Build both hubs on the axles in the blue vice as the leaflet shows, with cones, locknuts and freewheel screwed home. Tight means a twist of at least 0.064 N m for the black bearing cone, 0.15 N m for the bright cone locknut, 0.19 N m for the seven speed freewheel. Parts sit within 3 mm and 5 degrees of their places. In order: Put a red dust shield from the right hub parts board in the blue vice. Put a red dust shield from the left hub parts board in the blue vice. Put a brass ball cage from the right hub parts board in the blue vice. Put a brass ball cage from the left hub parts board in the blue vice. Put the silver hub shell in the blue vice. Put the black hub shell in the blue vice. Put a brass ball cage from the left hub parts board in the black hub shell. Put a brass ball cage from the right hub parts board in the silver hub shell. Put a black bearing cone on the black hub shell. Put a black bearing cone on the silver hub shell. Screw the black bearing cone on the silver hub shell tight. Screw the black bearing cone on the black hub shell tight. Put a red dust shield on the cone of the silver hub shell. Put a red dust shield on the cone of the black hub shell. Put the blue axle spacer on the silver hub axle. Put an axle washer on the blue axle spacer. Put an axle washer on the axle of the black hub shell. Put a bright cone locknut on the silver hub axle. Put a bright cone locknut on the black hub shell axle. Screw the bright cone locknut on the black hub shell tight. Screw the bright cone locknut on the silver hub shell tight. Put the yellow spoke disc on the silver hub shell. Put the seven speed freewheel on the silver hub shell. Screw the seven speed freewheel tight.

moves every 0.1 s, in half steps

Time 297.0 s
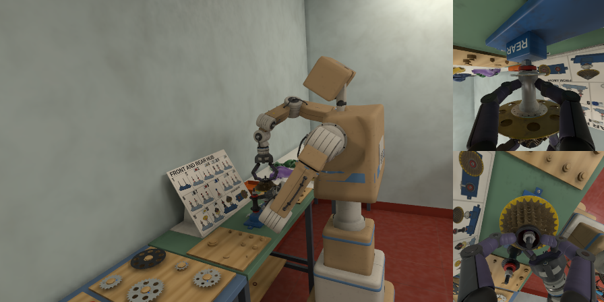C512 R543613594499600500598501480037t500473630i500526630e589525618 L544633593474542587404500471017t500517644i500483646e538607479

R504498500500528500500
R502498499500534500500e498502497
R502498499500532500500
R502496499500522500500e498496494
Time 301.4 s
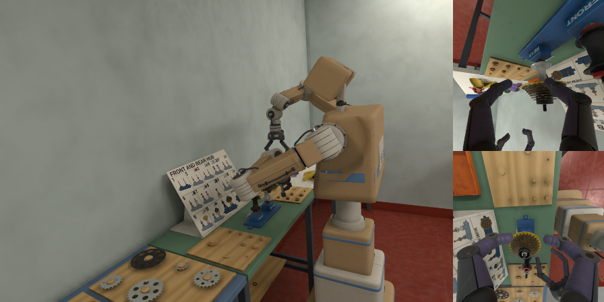C512 R564590617499600500580501440047t500468630i500531630e614506637 L554617573497570572400500496055t500536646i500464646e514575490

L480418449464518499500e459308514
L466430434468520501500e471336454
L451450422475522502500e480398411
L437466415479522501500e486448384
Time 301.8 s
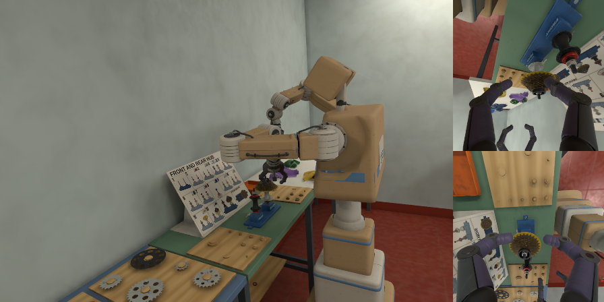C512 R564590617499600500580501440047t500468630i500531630e614506637 L547605560504583556400499509055t500536646i500464646e507543484

L430476412484522501500
L428478413485520502500
L435480420487520501500
L444482429487518501500
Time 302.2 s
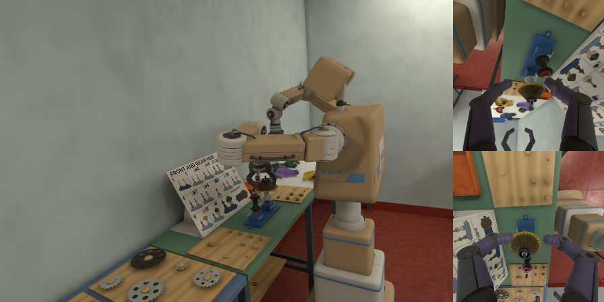C512 R564590617499600500580501440047t500468630i500531630e614506637 L533601543510588547403499523055t500536646i500464646e507540461

L458486444488514500500
L472490463493508500500
L487494482
L496496493498502501500
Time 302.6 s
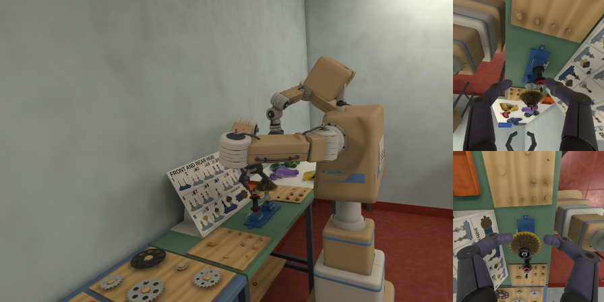C512 R564590617499600500580501440047t500468630i500531630e614506637 L526599534513590541404501529055t500536646i500464646e509539453

L502496499
hold
hold
hold
hold
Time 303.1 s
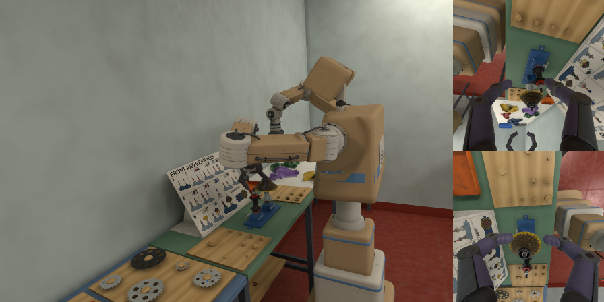C512 R564590617499600500580501440047t500468630i500531630e614506637 L526599534513590541405500530055t500536646i500464646e509539453

L505498504
hold
hold
hold
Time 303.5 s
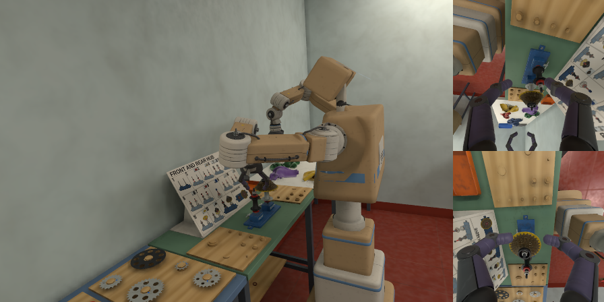C512 R564590617499600500580501440047t500468630i500531630e614506637 L526599534513590541405500530055t500536646i500464646e509539453

hold
hold
hold
hold
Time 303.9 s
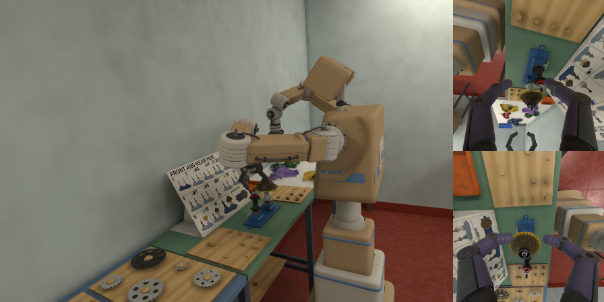C512 R564590617499600500580501440047t500468630i500531630e614506637 L526599534513590541405500530055t500536646i500464646e509539453

hold
